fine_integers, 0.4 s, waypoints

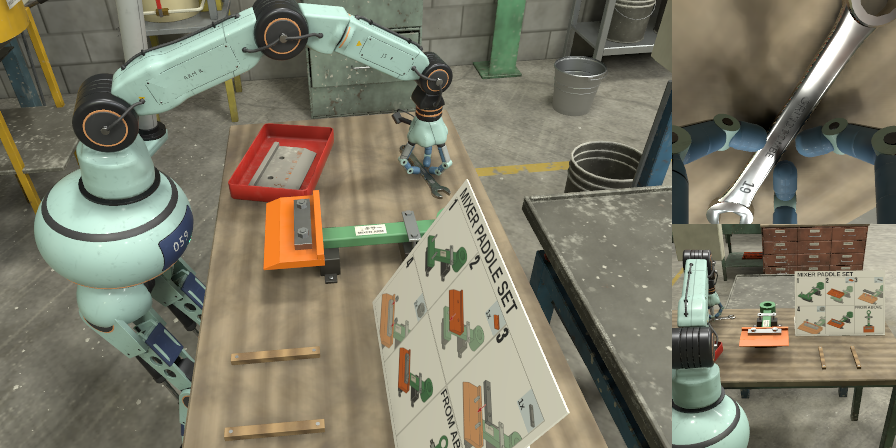R 570 307 5, 0 1 -100, 85 52 1, 23, tips 0 -23 133, 15 9 131, -15 10 131. Base. Camera 683 -880 783, -22 75 -62, 97 24 -4
57026,30728,475,-15318,-27370,-184,2280,0,-2254,13331,1510,942,13131,-1499,971,13123,0,0,0

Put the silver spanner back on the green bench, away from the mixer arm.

57020,30724,733,-15318,-27367,-183,4262,0,-2916,13335,2610,1442,13231,-2539,1476,13242,-1,0,0
